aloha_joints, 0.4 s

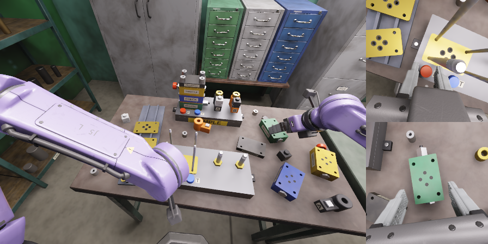R joints 80 82 106 117 -76 -83 -132, 527 -343 66, 46 10 -88, 21 -98 0, 77. L joints 139 27 69 142 -57 -84 140, 320 64 78, 40 6 -92, 14 -99 0, 32. Torso joints 642. Base. Camera 129 6 516, 67 5 -74, 8 -100 0
[2.423, 0.477, 1.209, 2.481, -0.992, -1.458, 2.450, 0.34, 1.390, 1.426, 1.856, 2.034, -1.323, -1.450, -2.307, 0.82, 0.642, 0.000, 0.000, 0.000]

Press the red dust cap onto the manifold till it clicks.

[2.385, 0.461, 1.176, 2.481, -1.031, -1.421, 2.449, 0.34, 1.390, 1.426, 1.856, 2.035, -1.324, -1.450, -2.307, 0.82, 0.642, 0.000, 0.000, 0.000]
